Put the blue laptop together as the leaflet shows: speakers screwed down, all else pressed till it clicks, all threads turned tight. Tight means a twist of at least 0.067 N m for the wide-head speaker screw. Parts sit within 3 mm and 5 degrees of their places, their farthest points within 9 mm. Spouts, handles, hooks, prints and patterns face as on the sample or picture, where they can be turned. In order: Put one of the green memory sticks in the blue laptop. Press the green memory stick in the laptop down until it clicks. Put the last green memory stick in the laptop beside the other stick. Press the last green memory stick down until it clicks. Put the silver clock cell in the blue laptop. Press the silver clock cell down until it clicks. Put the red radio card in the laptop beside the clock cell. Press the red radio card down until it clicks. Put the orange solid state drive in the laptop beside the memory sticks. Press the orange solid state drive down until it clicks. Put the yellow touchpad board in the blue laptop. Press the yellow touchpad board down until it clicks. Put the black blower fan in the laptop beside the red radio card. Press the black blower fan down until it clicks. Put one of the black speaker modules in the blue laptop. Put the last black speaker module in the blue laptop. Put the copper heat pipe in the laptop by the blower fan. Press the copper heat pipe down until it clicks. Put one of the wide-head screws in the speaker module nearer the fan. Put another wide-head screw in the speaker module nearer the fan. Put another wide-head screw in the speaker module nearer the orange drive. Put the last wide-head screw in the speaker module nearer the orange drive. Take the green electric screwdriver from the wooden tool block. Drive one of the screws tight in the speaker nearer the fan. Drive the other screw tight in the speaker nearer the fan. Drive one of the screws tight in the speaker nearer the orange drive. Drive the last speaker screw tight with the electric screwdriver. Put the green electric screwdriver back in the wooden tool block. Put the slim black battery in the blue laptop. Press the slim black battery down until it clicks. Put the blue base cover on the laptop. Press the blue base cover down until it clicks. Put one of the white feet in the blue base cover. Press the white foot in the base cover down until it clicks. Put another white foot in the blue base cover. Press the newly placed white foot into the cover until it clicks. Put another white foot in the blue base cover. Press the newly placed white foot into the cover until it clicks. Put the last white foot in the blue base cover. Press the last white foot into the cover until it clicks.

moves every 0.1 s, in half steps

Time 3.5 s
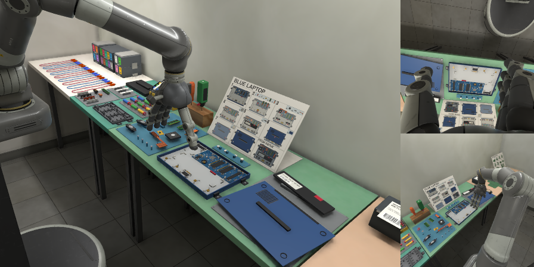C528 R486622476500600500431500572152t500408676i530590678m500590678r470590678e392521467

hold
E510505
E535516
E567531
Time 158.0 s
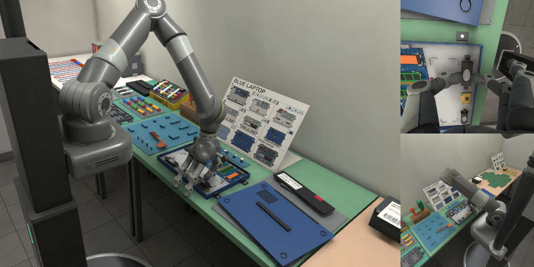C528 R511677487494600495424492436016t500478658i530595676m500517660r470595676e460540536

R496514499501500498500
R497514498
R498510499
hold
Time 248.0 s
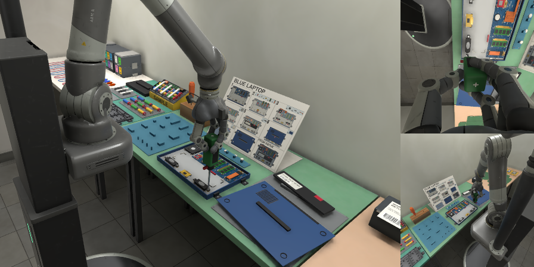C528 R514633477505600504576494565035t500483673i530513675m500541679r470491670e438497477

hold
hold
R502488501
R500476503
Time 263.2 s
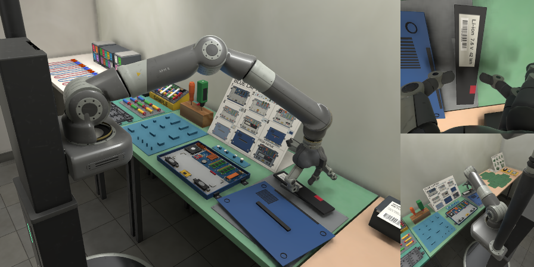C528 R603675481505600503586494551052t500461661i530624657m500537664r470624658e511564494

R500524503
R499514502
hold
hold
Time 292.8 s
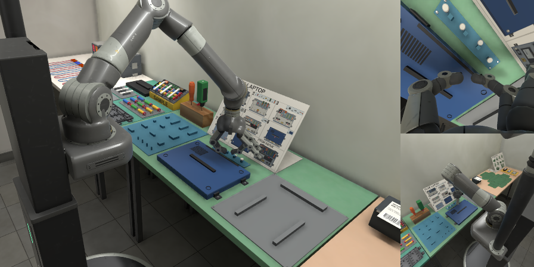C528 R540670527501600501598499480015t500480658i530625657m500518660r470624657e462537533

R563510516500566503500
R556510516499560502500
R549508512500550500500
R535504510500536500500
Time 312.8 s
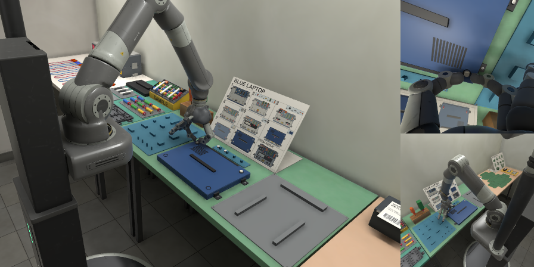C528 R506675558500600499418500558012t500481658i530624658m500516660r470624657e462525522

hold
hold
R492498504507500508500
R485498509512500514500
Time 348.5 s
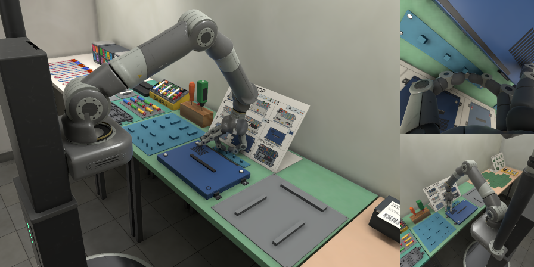C528 R539682552482598503403481517007t500483658i530619662m500513660r470616664e501546500

hold
hold
hold
R500484497
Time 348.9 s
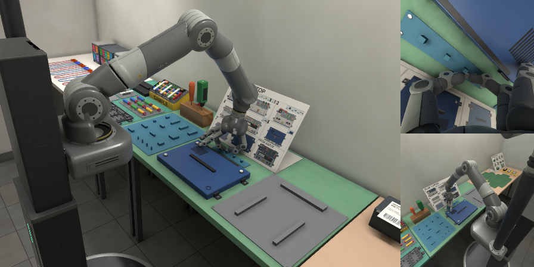C528 R539682552482598503403481517007t500483658i530617664m500513660r470619661e501546500

R497466490
R491446470500502497500
R482434445498504496500
R476430423498506496500
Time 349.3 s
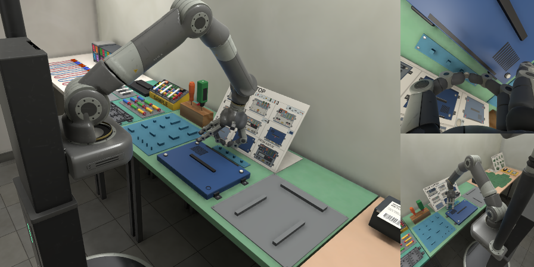C528 R536670543484599503403484520007t500483658i530616664m500513660r470619661e496535494

R473440411498506496500
R472458399496506495500
R469474393496508495500
R466488390498508493500
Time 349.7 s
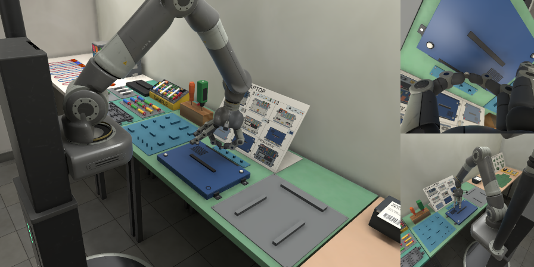C528 R530661521490599503404489525007t500483658i530616664m500513660r470619661e486520482

R465496389496508492500
R466504390495508494500
R468510391496506495500
R469522393498506493500
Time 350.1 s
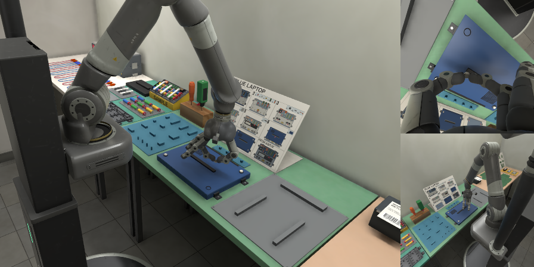C528 R523663496496600501405495530007t500483658i530616664m500513660r470619661e477512472

R470530398498508493500
R472538415498506496500
R480542434498504496500
R489538461
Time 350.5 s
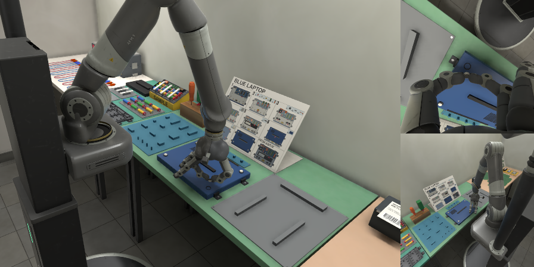C528 R517672479499600501406499534007t500483658i530616664m500513660r470619661e478512465

R495528484498502499500
R498516496
hold
hold
hold
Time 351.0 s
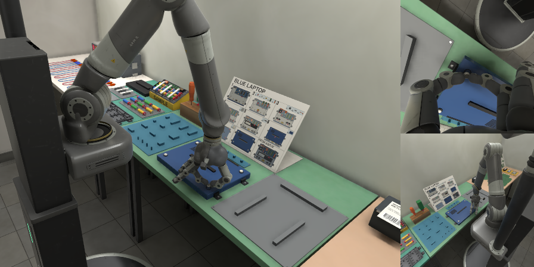C528 R517674478500600500406500535007t500483658i530616664m500513660r470619661e481514466

Ri500502498r500503498
hold
Ri500502498r500503497
Ri500502498r500504497
Ri500502498r500503498
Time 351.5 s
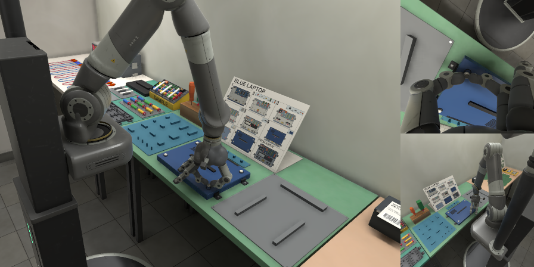C528 R517674478500600500406500535007t500483658i530612667m500513660r470624658e481514466

Ri500502498r500502498
hold
hold
hold
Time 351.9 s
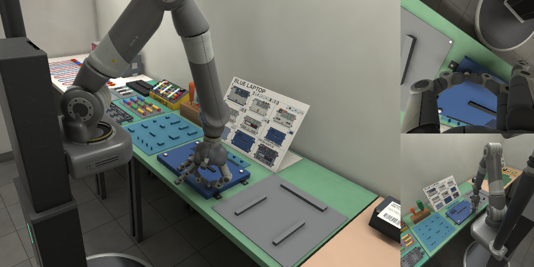C528 R517674478500600500406500535007t500483658i530609670m500513660r470625656e481514466

R499504502
R499510502
R499510502498500499500
R500508500
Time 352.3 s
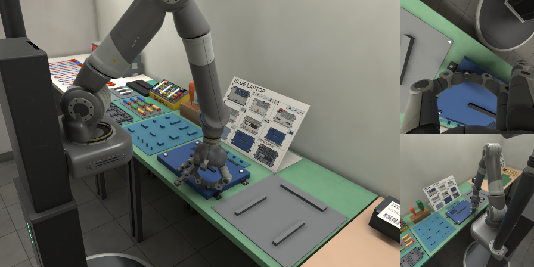C528 R517676479500600500406500535007t500483658i530609670m500513660r470626656e482515467

hold
R498502499
hold
hold
Rt500504498i500502499m500494497r500500501
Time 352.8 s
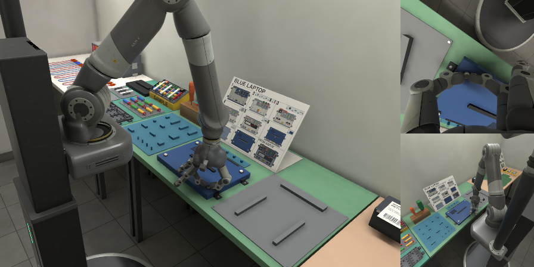C528 R517677478500600500406501535007t500483658i530609670m500513660r470626656e483515467

Rt500501499i500501500m500498499
Rt500499500m500501500
Rt500498500m500502500
Rt500497500m500503500
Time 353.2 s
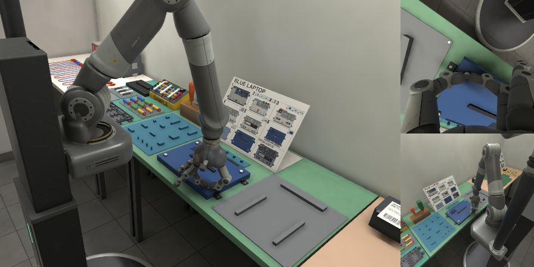C528 R517677478500600500406501535007t500483658i530609670m500513660r470626656e483515467

Rt500499500i500506495m500503500
Ri500508494
Ri500513490
hold
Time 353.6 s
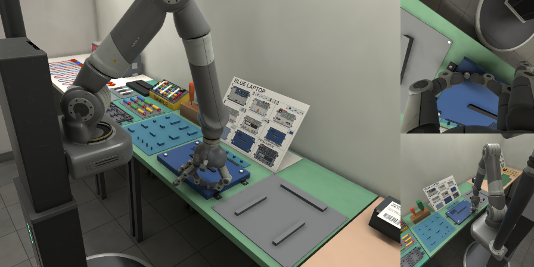C528 R517677478500600500406501535012t500481658i530616665m500516660r470625656e483515467

R500498500
R500494500i500505495
R500490500i500504496
R500490500i500504496e490494503
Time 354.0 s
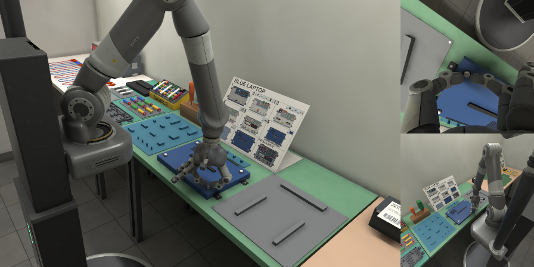C528 R517675478500600500406501535012t500481658i530620661m500516660r470625656e482514467

R500494500i500503497e494496505
hold
hold
R492498504503500510500i500503497
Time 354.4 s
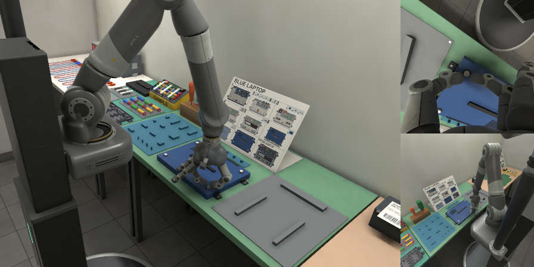C528 R516675478499600500406500535012t500481658i530618662m500516660r470625656e481514468

R484498508506500518500i500506494
R485500506508500519500
R489504504506500515500
R493506502504500508500
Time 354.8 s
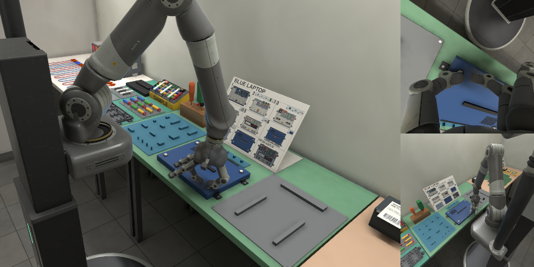C528 R513675480487599504407487535012t500481658i530619662m500516660r470625656e484516461

R497508500
R499510502i500506495
R499512502
R497514500t500499502
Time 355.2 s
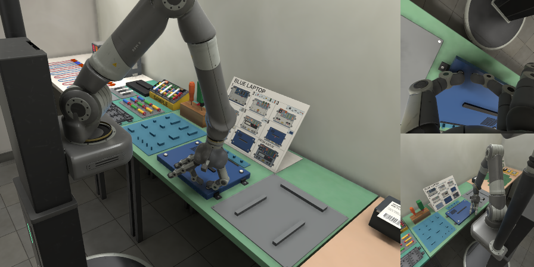C528 R513676480487599505407487535010t500483655i530623658m500516660r470625656e485517461

R497516500
R496518502
R494522501t500496505
R493524502
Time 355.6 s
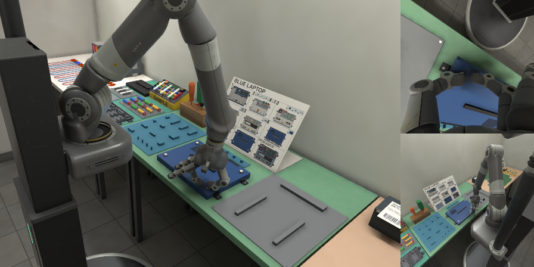C528 R514677480489599505407488535008t500485653i530625657m500516660r470625656e486518461

R493526502t500494508
R490526503t500493510
Rt500491511
Rt500490512
Rt500488513
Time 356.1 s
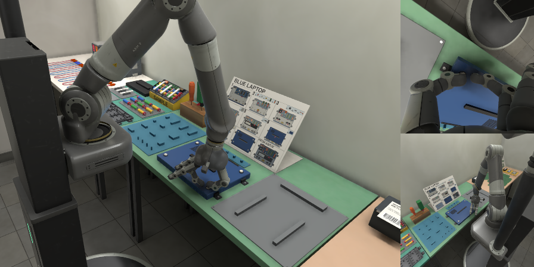C528 R514677479489599504407488535007t500486652i530625657m500516660r470625656e486518461

Rt500487514
R490528503t500486514
R490532503t500485515
Rt500484515
Rt500482516
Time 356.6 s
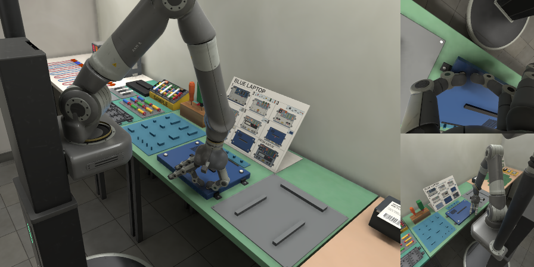C528 R514677479490599504407489535007t500486653i530625657m500516660r470625656e486518461

Rt500481517
Rt500480517
R490532503
R490520503t500479516
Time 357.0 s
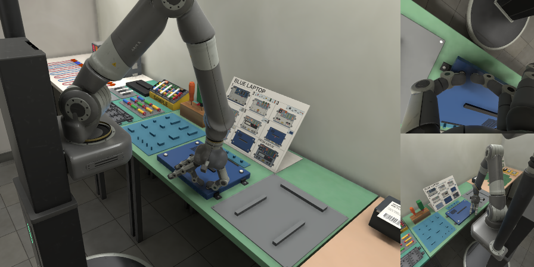C528 R514677480490599504407489535008t500485655i530625657m500516660r470625656e485517462

R492502504
R494482501t500479514
R500464500t500482510
R503462500t500488504
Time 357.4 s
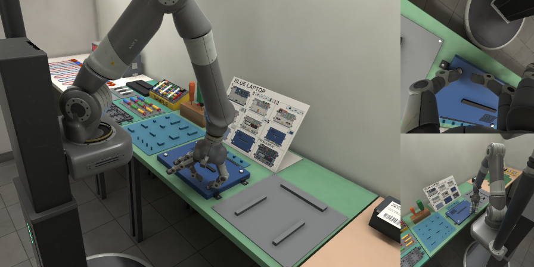C528 R513671480488599504407487534025t500468669i530625657m500516660r470625656e481514460

R500470500t500507494
R499486502t500514490
Rt500514490
hold
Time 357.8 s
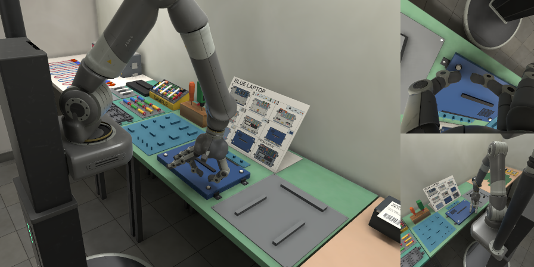C528 R513667480487599505407486534016t500477661i530625657m500516660r470625656e478512460

hold
R500482500t500496499m500506500
R498460499t500486500m500514500
R492434501498500496500t500481504m500522507
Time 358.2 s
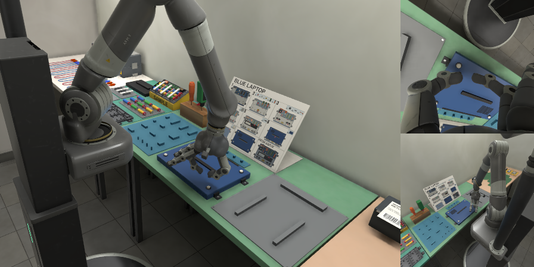C528 R513663480487599505407486535023t500476659i530625657m500522660r470625656e474509459

R481416505496500492500t500480512m500524517
R471416508495500486500t500475516m500527516
R468428508494500485500t500473512m500526509
R475450509494500488500t500472506m500526502
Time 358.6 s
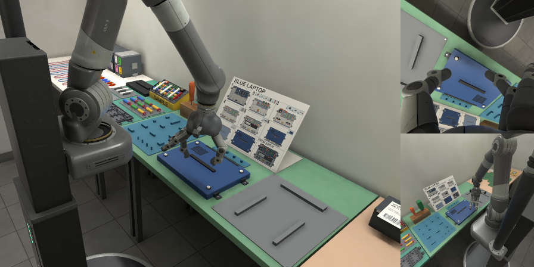C528 R508647481495600502406495535076t500452672i530625657m500551677r470625656e451499463

R485470506498500493500t500470502m500526500
R494486501500500497500t500469500m500526499
Rt500480501m500518500
R500502500t500491500
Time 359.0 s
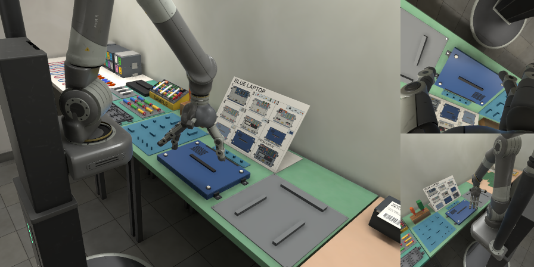C528 R506641482501600500406501535147t500415677i530625657m500585678r470625656e443497464

Rt500496499
Rt500497499
hold
hold
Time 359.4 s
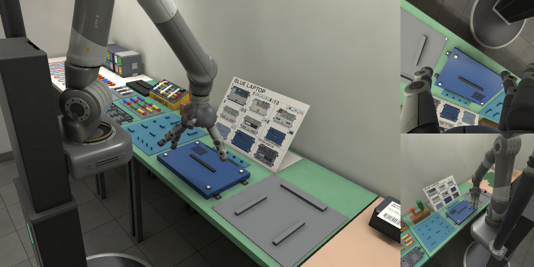C528 R506641482500600500406500535152t500408676i530625657m500590678r470625656e443497464

hold
hold
hold
hold
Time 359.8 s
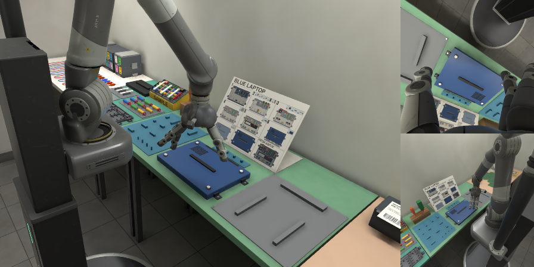C528 R506641482500600500406500535152t500407676i530625657m500590678r470625656e443497464

hold
hold
hold
hold
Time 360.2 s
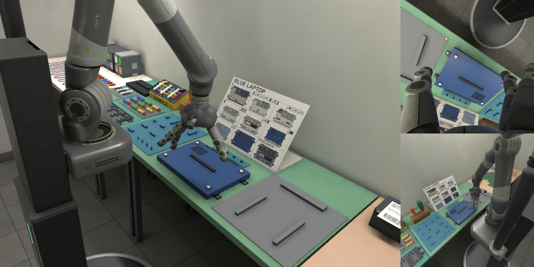C528 R506641482500600500406500535152t500407676i530625657m500590678r470625656e443497464

done
